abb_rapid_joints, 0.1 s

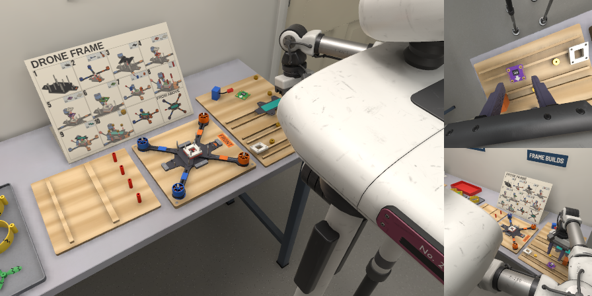R joints 88 103 -88 115 -70 100 -146, 561 -215 83, -27 1 -96, 11 99 -3, 51. Torso joints 601. Base. Camera -48 486 800, 58 -41 -70, -56 -83 2
MoveAbsJ [88.2,102.8,-87.9,115.4,-69.9,100.4,-145.8], vmax, fine, tool0;
g_MoveTo 51.0;
Set_torso [601.1];
Set_base [0.0,0.0,0.0];

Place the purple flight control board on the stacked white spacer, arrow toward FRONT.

MoveAbsJ [88.3,102.3,-88.3,115.3,-70.9,100.7,-148.6], vmax, fine, tool0;
